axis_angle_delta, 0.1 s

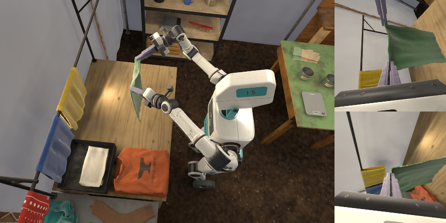R 580 -247 1322, 80 41 -44, -49 1 -87, 3. L 584 -44 1321, 73 -54 -41, -48 2 -88, 4. Base. Camera 428 571 2304, -2 -46 -89, -100 -6 6

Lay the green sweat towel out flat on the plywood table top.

right position: 1.9 1.5 -0.5; rotation: 0.17 -0.95 0.27 0.8; gripper: 0.1
left position: 1.8 1.6 -0.5; rotation: 0.35 -0.74 0.58 0.9; gripper: 0.5
